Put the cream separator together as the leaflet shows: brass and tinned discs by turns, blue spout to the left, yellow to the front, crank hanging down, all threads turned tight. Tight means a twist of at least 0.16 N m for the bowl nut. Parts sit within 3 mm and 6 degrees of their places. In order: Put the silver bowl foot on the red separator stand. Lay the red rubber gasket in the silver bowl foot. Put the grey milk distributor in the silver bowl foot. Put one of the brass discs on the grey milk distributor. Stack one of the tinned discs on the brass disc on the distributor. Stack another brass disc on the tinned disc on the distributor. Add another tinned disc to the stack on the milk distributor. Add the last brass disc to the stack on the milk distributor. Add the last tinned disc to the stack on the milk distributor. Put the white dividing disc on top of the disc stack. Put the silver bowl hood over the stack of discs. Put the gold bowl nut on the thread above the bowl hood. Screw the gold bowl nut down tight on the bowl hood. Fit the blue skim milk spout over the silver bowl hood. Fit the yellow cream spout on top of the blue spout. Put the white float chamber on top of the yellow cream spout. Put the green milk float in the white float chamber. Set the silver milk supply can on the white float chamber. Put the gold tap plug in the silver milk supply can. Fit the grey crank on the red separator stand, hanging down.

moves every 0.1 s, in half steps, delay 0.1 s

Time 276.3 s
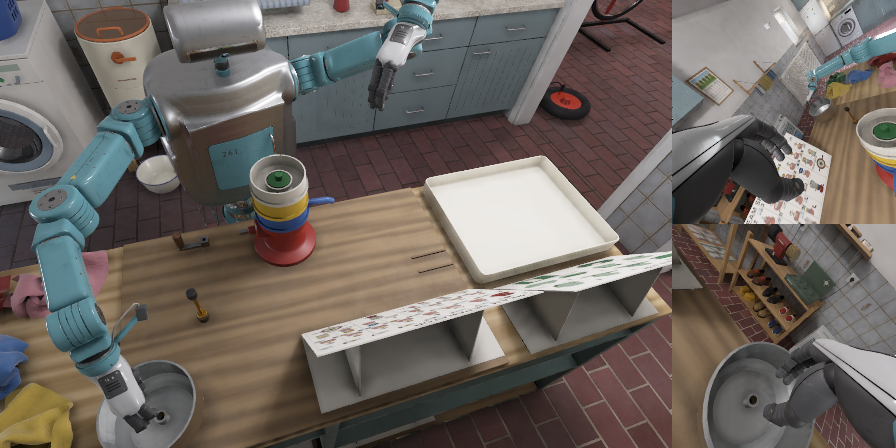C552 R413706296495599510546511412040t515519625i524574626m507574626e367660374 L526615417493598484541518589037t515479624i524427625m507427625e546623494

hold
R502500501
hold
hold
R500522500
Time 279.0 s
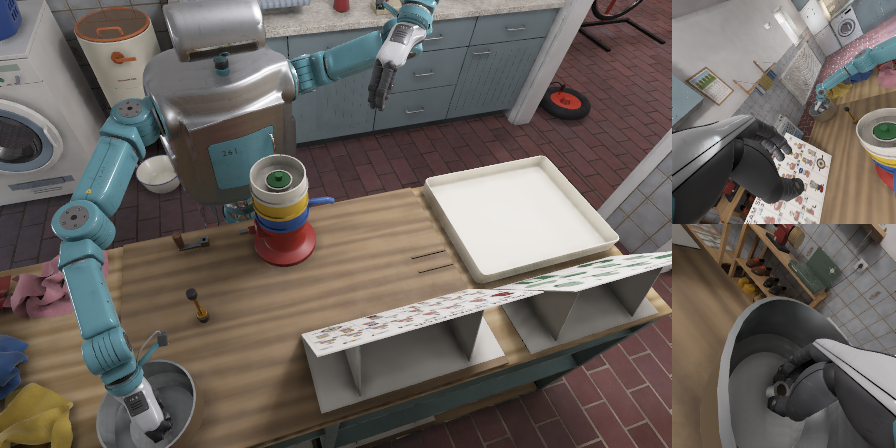C552 R413733295495599509545510411018t515530624i524563625m506564625e370671374 L526615417493598484541518589037t515479624i524427625m507427625e546623494

hold
R500478500
R504454506
R516434523t503520493i498490496
R529426542t502522492i498488496m499488495
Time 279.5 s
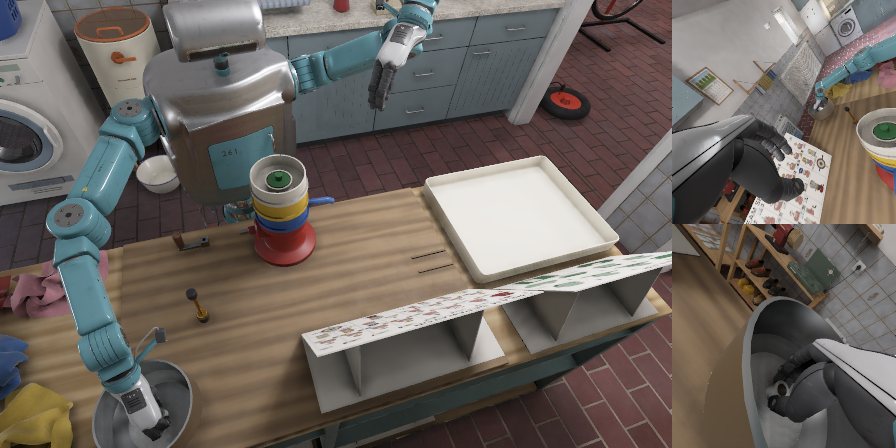C552 R413727296495599509545510411018t515531624i524563626m506564626e368670374 L526615417493598484541518589037t515479624i524427625m507427625e546623494

R538420555t503524491i498486495m499487494
R541420563500498500500t503526490m500486494
R541422569500494500500e471462506
R540422571500490500500t501524490
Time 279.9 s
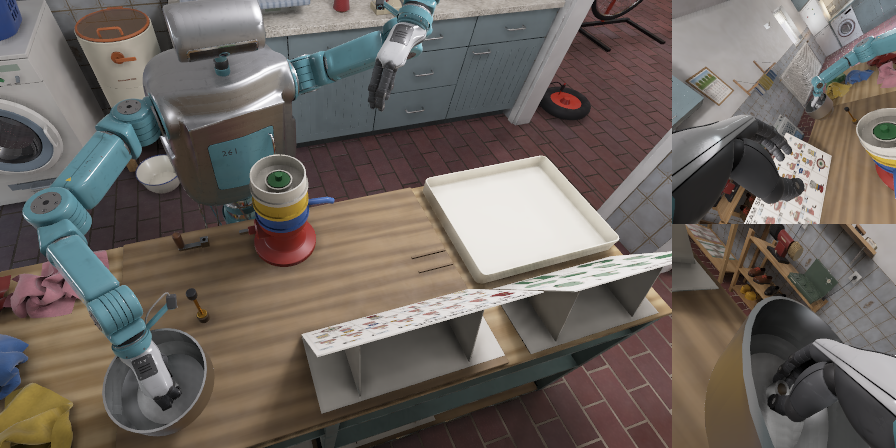C552 R421711308495600509545510411016t516532624i525562625m506564626e361663375 L526615417493598484541518589037t515479624i524427625m507427625e546623494

R542424572502486501500
R541426574502484501500
R540426576503484499500
R539428577501484498500
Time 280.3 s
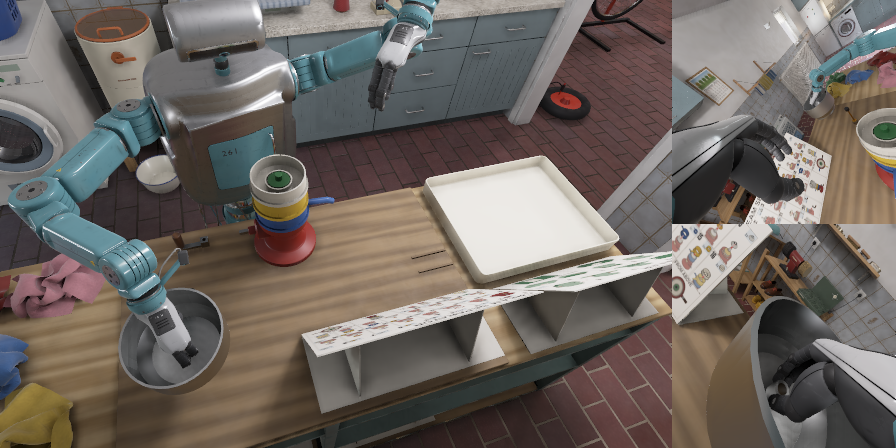C552 R429696323494599508554510416016t516532623i525562625m507564626e357656376 L526615417493598484541518589037t515479624i524427625m507427625e546623495

R541430578500484500500
R541430578502482501500e511466501
R542432581502482501500e515464500
R540434585502484501500e520464500
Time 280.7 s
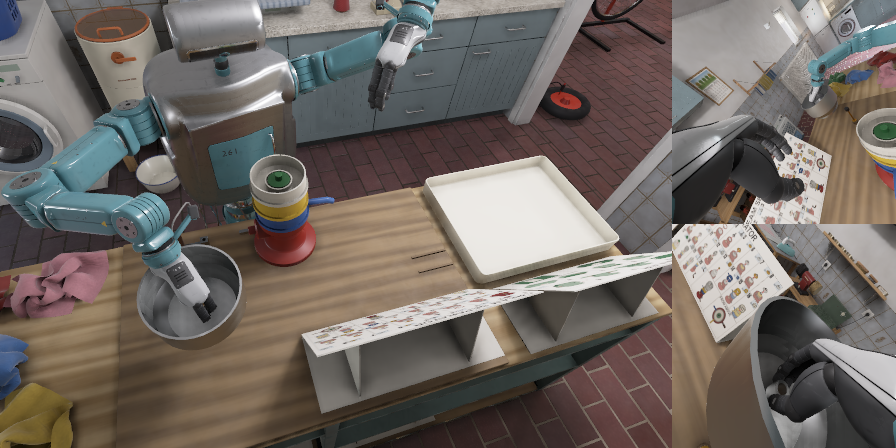C552 R437682339493599508563510423016t516532623i525562625m507564626e357650376 L526615417493598484541518589037t515479624i524427625m507427625e546623494

R540438585500484500500
R540440586501482498500
R540444586503482499500t501524491m499485493
R539446588502484501500
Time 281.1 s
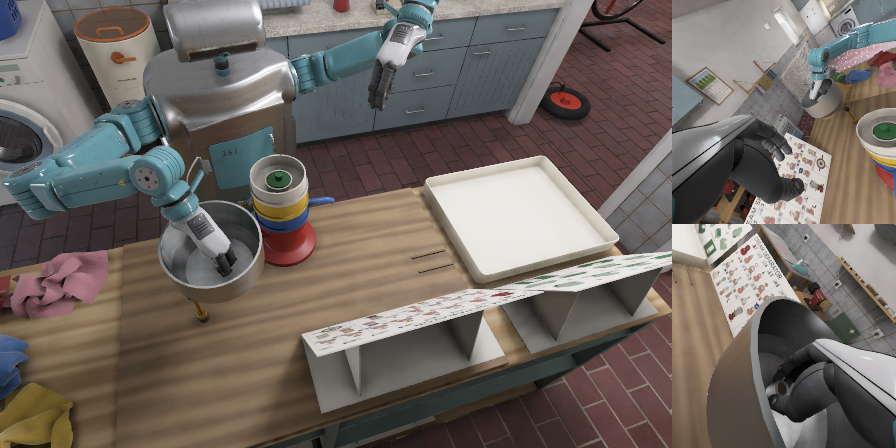C552 R446669357493600507572510432016t515532623i525562625m507564626e362644376 L526615417493598484541518589037t515479624i524427625m507427625e546623494

R540448591500484500500
R541452594500484500500e539458507
R540458595500484500500
R539462597500484500500
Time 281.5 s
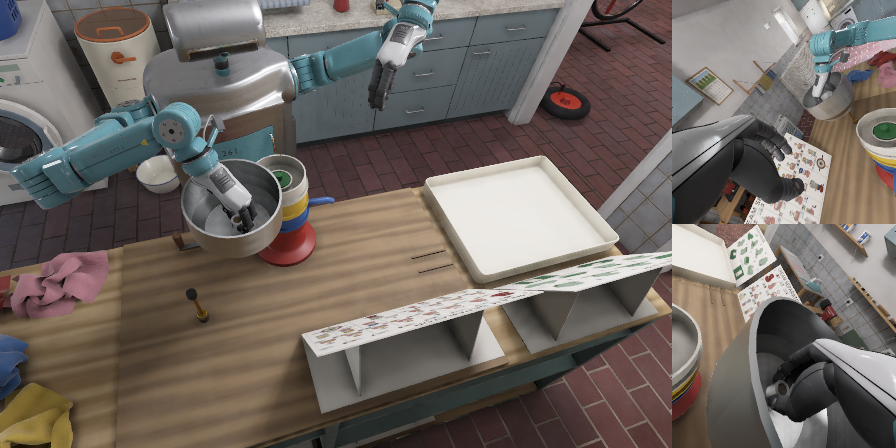C552 R454659376492599506580510440016t515532623i525562625m506564626e370636377 L526615417493598484541518589037t515479624i524427625m507427625e546623494

R539468597500482500500
R541472598502482501500
R539482602502484501500
R539490602501484498500
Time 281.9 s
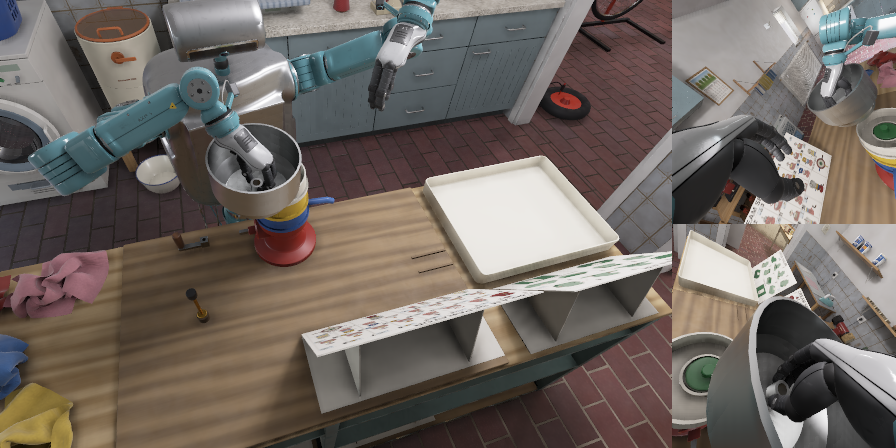C552 R462653397490599505586511451016t515532623i525562625m506564626e381629379 L526615417493598484541518589037t515479624i524427625m507427625e546623495

R536502594501486498500
R530514578500488500500e546486515
R520524551500490500500e529494509
R510528527e513506500
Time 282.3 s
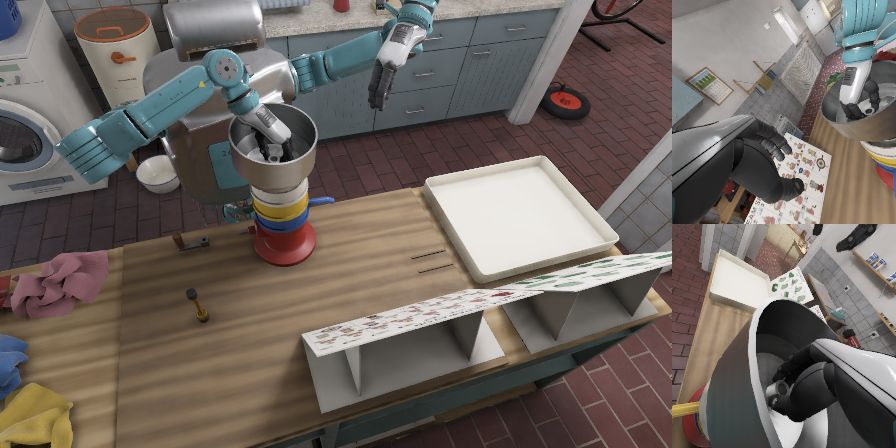C552 R469655415490599504591510459016t515532623i525562625m506564626e392625383 L526615417493598484541518589037t515479624i524427625m507427625e546623495

R503518508e504510495
Re499504497
R500498500
hold
hold
